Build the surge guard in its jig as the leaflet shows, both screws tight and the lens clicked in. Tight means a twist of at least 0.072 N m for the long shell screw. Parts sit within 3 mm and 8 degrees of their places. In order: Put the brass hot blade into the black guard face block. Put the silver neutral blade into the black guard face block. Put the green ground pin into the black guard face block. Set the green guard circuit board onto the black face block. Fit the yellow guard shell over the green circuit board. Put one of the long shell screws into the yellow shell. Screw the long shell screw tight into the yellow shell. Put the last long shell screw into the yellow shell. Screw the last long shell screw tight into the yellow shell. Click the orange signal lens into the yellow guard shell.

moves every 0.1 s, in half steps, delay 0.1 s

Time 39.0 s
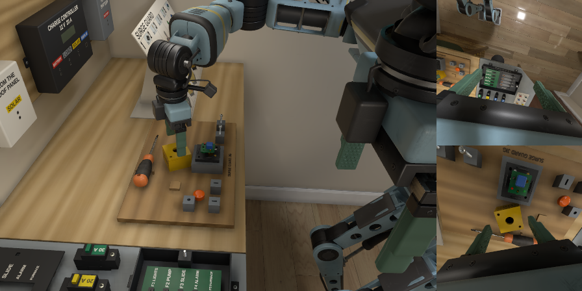C538 R473627410500600500539500408077e517563473 L532561303500600500499500400110e592521257

R501534498
R500526500
R500516500
R500504500
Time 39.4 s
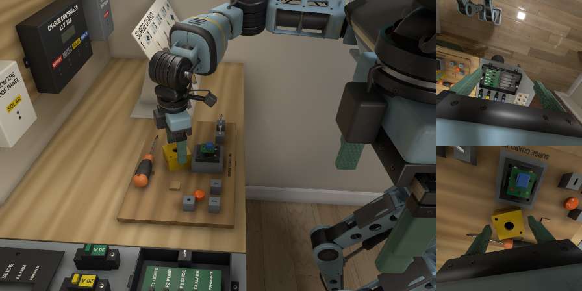C538 R473634410500600500539500408077e516567473 L532561303500600500499500400110e592521257

hold
hold
R500500500500500500475
hold
hold
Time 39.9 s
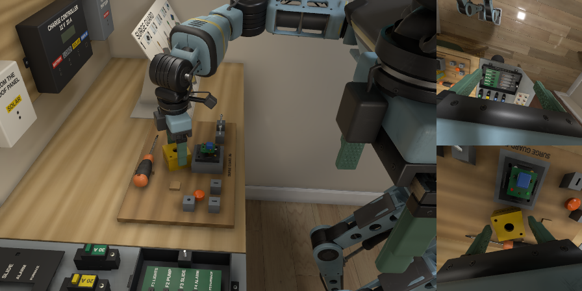C538 R473634410500600500539500408072e516567473 L532561303500600500499500400110e592521257

hold
R500496500
R500484500500500500493
R500470500
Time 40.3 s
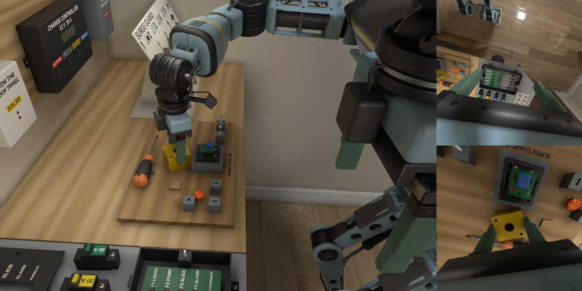C538 R473634410500600500539500408058e516567473 L532561303500600500499500400110e592521257

R504452500500502500504
R512438499501508498500
R527434499501518498500
R540440498498526499500
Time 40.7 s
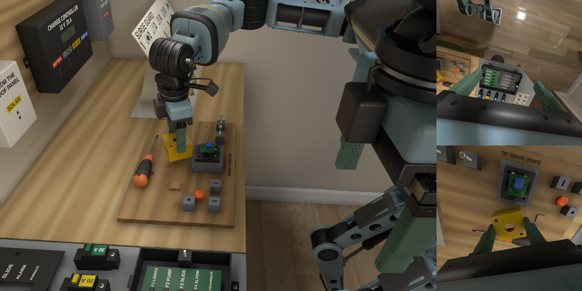C538 R474624410500600500536500407057e517562474 L532561303500600500499500400110e592521257

R545454498498530499500
R547470499501532498500
R547482497501532498500e509476515
R543492497500532500500e508486517
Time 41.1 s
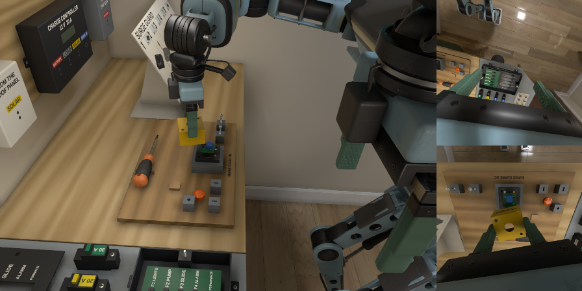C538 R484614410500600500515500401058e519556478 L532561303500600500499500400110e592521257

R536508499500526500500e506498516
R529524500499516497500e502508510
R513524499498508499500
R504528500
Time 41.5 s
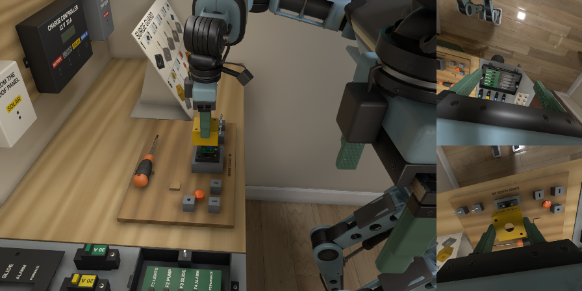C538 R491615409500600499496499400058e520555481 L532561303500600500499500400110e592521257

R500526500
R500522500
R500514500
R500508500
